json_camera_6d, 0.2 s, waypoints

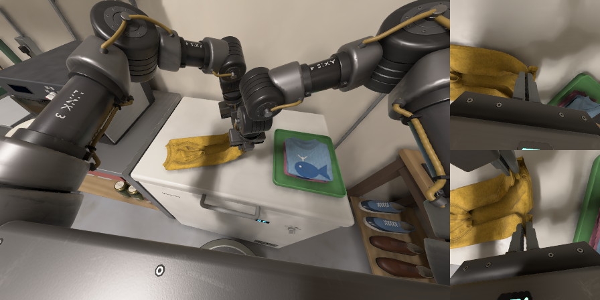R 66 -14 578, -4 31 95, 99 -12 8, 7. L 48 -103 647, 13 60 79, 98 -19 -2, 4. Base. Camera 522, 0 -61 -79
{"right": {"position": [0.066, -0.014, 0.578], "rotation": [-0.135, -0.943, 0.304, 0.990, -0.117, 0.077], "gripper": 0.007}, "left": {"position": [0.048, -0.103, 0.647], "rotation": [-0.139, -0.780, 0.610, 0.981, -0.192, -0.022], "gripper": 0.004}, "base": [0.000, 0.000, 0.000]}

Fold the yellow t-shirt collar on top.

{"right": {"position": [0.051, -0.023, 0.562], "rotation": [-0.137, -0.942, 0.306, 0.990, -0.121, 0.072], "gripper": 0.006}, "left": {"position": [0.034, -0.112, 0.631], "rotation": [-0.139, -0.781, 0.609, 0.973, -0.221, -0.062], "gripper": 0.000}, "base": [0.000, 0.000, 0.000]}
